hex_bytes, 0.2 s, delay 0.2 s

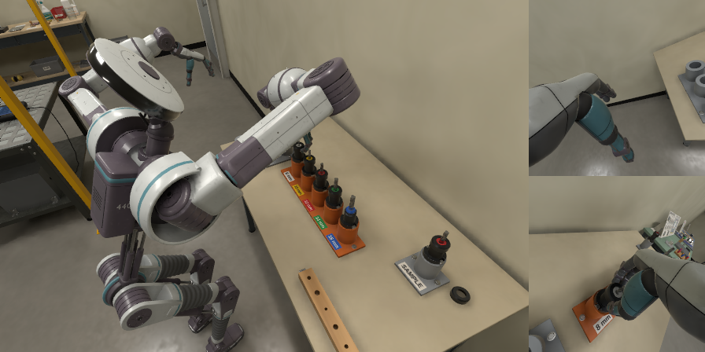R 75 751 996, 0 100 0, 78 0 -62, 40, tips 22 28 153, 34 88 155, 9 88 154. L -394 585 1423, 0 100 0, -75 0 -66, 119, tips 22 14 152, 30 -130 154, 6 -130 154. Camera 916, -7 68 73, 99 10 0

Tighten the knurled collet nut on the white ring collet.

8008008008068017A3A4A8037F37FB80180F80080080F801800800800800800800000800800800800800800800800800
